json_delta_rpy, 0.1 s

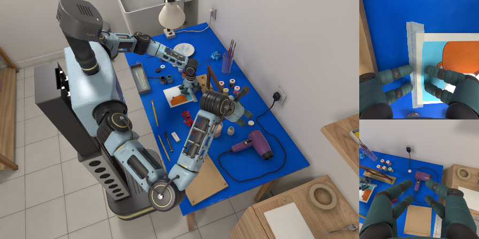R 519 -300 441, 62 17 -77, 26 -96 -1, 24, tips 19 -20 131, 19 20 131, -19 20 131, -19 -20 131. L 511 215 -6, -6 0 -100, -100 0 6, 19, tips 19 17 109, 19 -18 109, -19 -19 109, -19 18 109. Base. Camera 161 -730 1185, 15 54 -83, 94 -34 -5

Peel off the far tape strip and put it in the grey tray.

{"left": {"position": {"x": -2.7, "y": -0.4, "z": -0.2}, "rotation": {"roll": 0.0, "pitch": 0.3, "yaw": 0.0}, "grip": 0.20, "thumb": {"thumb_x": 0.0, "thumb_y": 1.3, "thumb_z": 0.6}}}
